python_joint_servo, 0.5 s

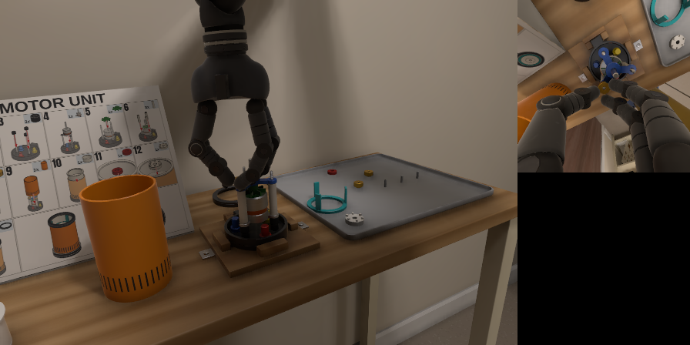R joints 97 18 -120 123 -64 -9 -25, 539 -14 136, 0 -1 -100, -81 -59 1, 7, tips 0 -18 175, 15 17 177, -15 6 176. Torso joints 902. Base. Camera 163 308 307, 68 -66 -32, -71 -70 -7
arm.servo_j([1.686, 0.320, -2.091, 2.144, -1.109, -0.160, -0.442])
arm.gripper.move(0.007)
arm.move_thumb(0.000, -0.018, 0.175)
arm.move_index(0.015, 0.017, 0.177)
arm.move_middle(-0.015, 0.006, 0.176)
torso.move(0.902)
base.move(0.000, 0.000, 0.000)

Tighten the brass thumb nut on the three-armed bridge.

arm.servo_j([1.657, 0.340, -2.039, 2.135, -1.160, -0.158, 0.288])
arm.gripper.move(0.000)
arm.move_thumb(0.000, 0.001, 0.167)
arm.move_index(0.015, -0.003, 0.169)
arm.move_middle(-0.015, -0.009, 0.169)
torso.move(0.897)
